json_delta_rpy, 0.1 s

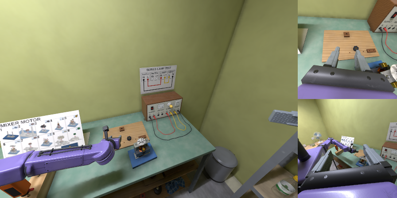R 321 -211 1365, 20 98 -7, 98 -20 1, 94. L 521 319 974, 78 25 -57, 30 -96 -1, 47. Base. Camera 138 19 1512, 85 19 -50, 22 -98 0

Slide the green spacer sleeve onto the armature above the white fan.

{"left": {"position": {"x": -1.6, "y": 18.0, "z": -12.2}, "rotation": {"roll": 0.3, "pitch": 0.6, "yaw": -0.4}, "grip": 0.45}}
